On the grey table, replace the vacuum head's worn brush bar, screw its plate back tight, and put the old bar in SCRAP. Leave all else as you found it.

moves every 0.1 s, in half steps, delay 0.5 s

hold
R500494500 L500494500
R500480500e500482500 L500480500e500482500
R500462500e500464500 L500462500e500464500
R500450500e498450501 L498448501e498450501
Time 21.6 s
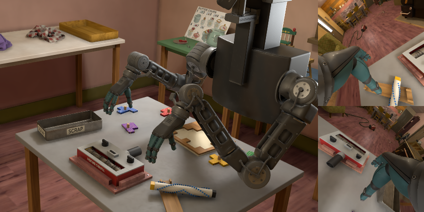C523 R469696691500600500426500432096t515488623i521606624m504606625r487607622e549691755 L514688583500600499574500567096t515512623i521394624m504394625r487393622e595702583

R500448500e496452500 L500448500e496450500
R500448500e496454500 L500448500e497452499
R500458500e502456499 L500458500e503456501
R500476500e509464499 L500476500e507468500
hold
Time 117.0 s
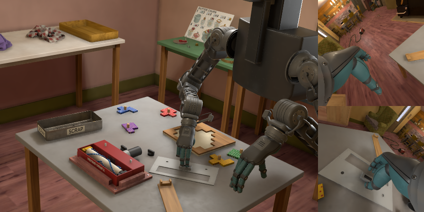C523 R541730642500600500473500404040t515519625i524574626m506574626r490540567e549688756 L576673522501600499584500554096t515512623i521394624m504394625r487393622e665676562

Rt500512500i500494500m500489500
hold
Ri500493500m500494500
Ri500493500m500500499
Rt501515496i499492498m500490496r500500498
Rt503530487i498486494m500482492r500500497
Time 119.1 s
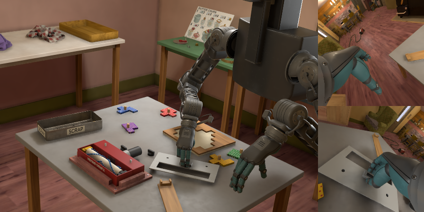C523 R541725642500600500473500404018t515532623i523564625m507564625r490542557e548687755 L576673522501600499584500554096t515512623i521394624m504394625r487393622e664676562

R383502495500526500500t501512497i499495498m500494498
R380504494500526500500t501511497i499494498
R382504493500526500500t501515496i499493498
R382502493498526501500t502517495i499492498m499493497
R382502493499526503500m499492497
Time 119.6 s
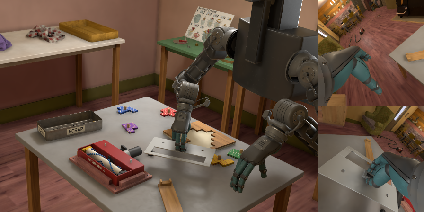C523 R530711641500600500465500406018t515531624i524564625m506564625r490543556e541686751 L576673522501600499584500554096t515512623i521394624m504394625r487393622e664676562

R380504494501526502500
R383504495501526502500t501516495
R388502495498526501500
R397502496498524501500t501514496i499493498m500493498
R421502496500518500500
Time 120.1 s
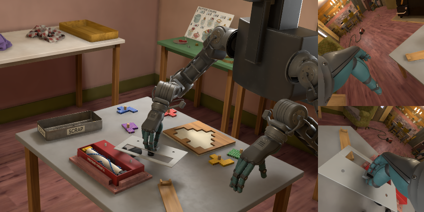C523 R501711639501600499445500416019t515531624i524564625m506564625r490543555e535685744 L576673522501600499584500554096t515512623i521394624m504394625r487393622e665676562

R447502497501512502500
R473502497t501513496m500494497
Rt501512496i499494498
Rt501512497m500495498
Rt501514496i499493498m500494498
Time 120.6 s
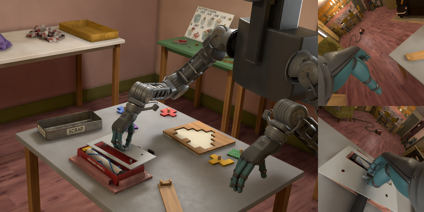C523 R473712637501600499428500430019t515531624i524564625m506564626r490543555e529683734 L576673522501600499584500554096t515512623i521394624m504394625r487393622e665676562

Rt502519494i499491497m500492497
R500504500t502520493i499490497m500491496
R499514498498500501500
R501522497
R502524499498500501500
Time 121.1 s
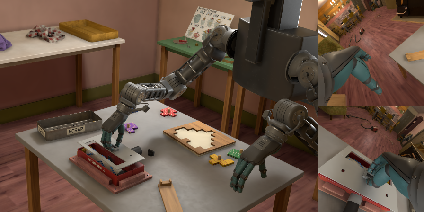C523 R468712637500600499426500433019t515530624i524564625m506564625r490543555e528682732 L576673522501600499584500554096t515512623i521394624m504394625r487393622e665676562

R502520499
R499518498
R499516498
hold
hold
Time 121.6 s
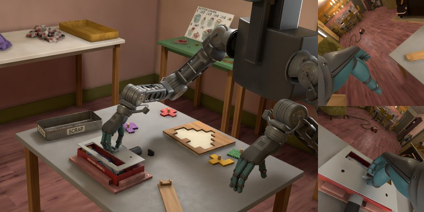C523 R468715637500600499426499433018t515531624i524564625m507564625r490543555e529683732 L576673522501600499584500554096t515512623i521394624m504394625r487393622e664676562

hold
R500500500t501510497i499495498m500495498
R501498502t499500500i500499500m500499500
Rt500498500i500502500m500502500
R500496500t500496500i500504500m500504500
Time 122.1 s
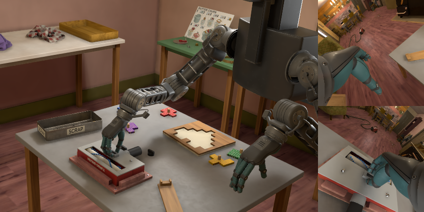C523 R468719636499600498426498433018t515531624i524564625m507564625r490543555e530684732 L576673522501600499584500554096t515512623i521394624m504394625r487393622e665676562

R500482500i500504500m500504500
R500466504i500502500
R504462526t500498500i500501500r500498505
R511468554i500501500r500497506
R519482587502500499500r500498508
R522494608
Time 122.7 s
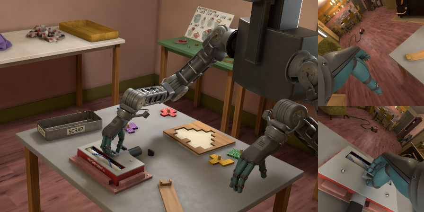C523 R468717637499600498426498433026t515527624i524568625m507568625r490543555e529684732 L576673522501600499584500554096t515512623i521394624m504394625r487393622e665676562

R523504617502500499500t500499500r500500504
R524512614
R521536594502500499500
R516560570
R508566537502500499500
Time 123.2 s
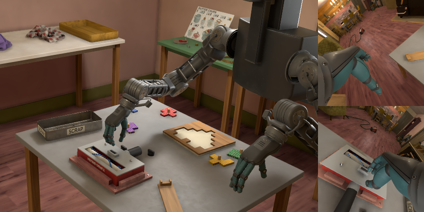C523 R471711652499600499426498433029t515525624i524569625m507569625r490540564e531681747 L576673522501600499584500554096t515512623i521394624m504394625r487393622e664676562

R503550512
R500528500
hold
R500502500
hold
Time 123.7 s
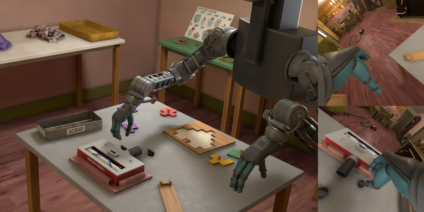C523 R475721673499600500426499433030t515524624i524569625m507569625r490540566e541676766 L577673522501600499584500554096t515512623i521394624m504394625r487393622e664676562

hold
R503510501500496500500t500504500i500496500m500495500
R504518500502492499500
R507526500502490499500i500496500
R503524498t500499500i499500500m500499500
R503526501t501510498i499495499m499495498r500500499
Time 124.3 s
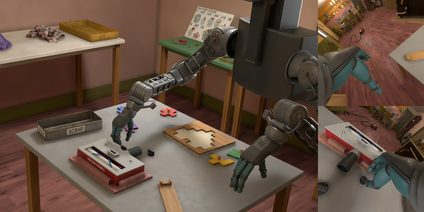C523 R475724673499600500426499433030t515524624i524569625m507569625r490540566e541677766 L576673522501600499584500554096t515512623i521394624m504394625r487393622e665676562

R502522499499498498500t500502500i500498500m500499500r500500501
R502514499t501511498i499494499m500494498r500500499
R500506500500500500500t500496501i500502501m500502501r500500501
Rt500497501i500502501
R500500500
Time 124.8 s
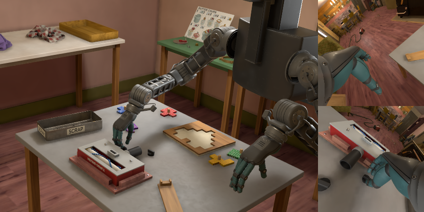C523 R476729673500600501430500429022t515528624i524565625m507564625r490540566e542678766 L576673522501600499584500554096t515512623i521394624m504394625r487393622e665676562

hold
Rt500500501i500498500m500501501
Rt500504500i500494499m500496500
Rt500505500
Rt500506500i500494500m500495500
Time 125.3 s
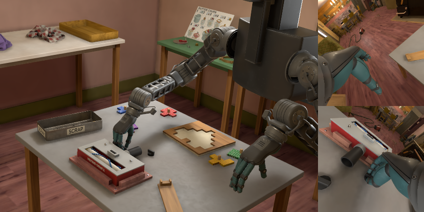C523 R476731673500600500430500428017t515531624i523564626m506562625r490540566e542678766 L576673522501600499584500554096t515512623i521394624m504394625r487393622e665676562

Rt500504500m500496500
Rt500499500i500501500m500496500
Rt500504499i500498499m500499500
Rt501511497i499495499m500498499r500500498
Rt501518494i499492497m500496497r500500497
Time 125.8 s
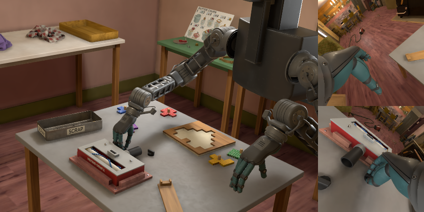C523 R476731673500600500430500429010t515534624i523559625m506559625r490540566e542678766 L576673522501600499584500554096t515512623i521394624m504394625r487393622e665676562

Rt502520493i498491497m500494497r500500497
Rt502519493r500500497
Rr500500497
Rr500500497
Rr500500497
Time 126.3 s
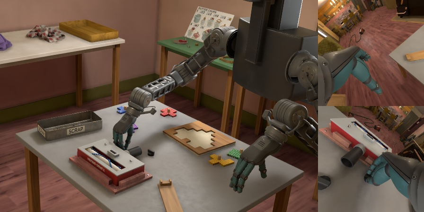C523 R476731673500600500430500429007t515535625i524557626m506557625r490540565e542678766 L576673522501600499584500554096t515512623i521394624m504394625r487393622e665676562

hold
Rr500501497
R500498500
R500486500
R500470500r500501499
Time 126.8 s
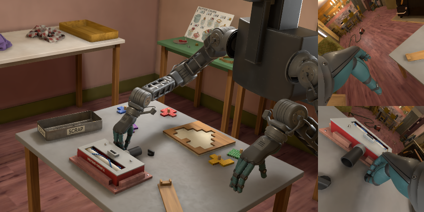C523 R476731673500600500430500429007t515535625i523557626m507557625r490540560e542678766 L576673522501600499584500554096t515512623i521394624m504394625r487393622e665676562

R500448500
R497432499500502500500
R492416495r500502499
R482414485500504500500
R458426464500504500500
